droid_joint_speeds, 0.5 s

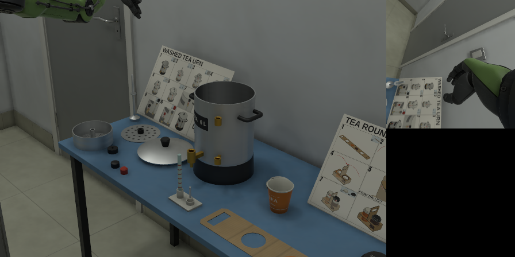R joints 63 9 44 -62 -36, 786 -291 450, 16 -44 -88, 94 35 0, 32, tips 15 23 124, 24 70 125, 6 70 125, -10 40 66. Torso joints 896. Base. Camera -1268 -912 1026, 88 18 -44, 19 -98 -1

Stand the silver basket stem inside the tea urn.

[-0.01, 0.01, 0.01, -0.01, 0.00, 0.67, 0.000, 0.000, 0.000, 0.000, 0.000, 0.000, 0.000, 0.000, 0.000, 0.000, 0.000, 0.000, 0.000, 0.000, 0.000, 0.102]
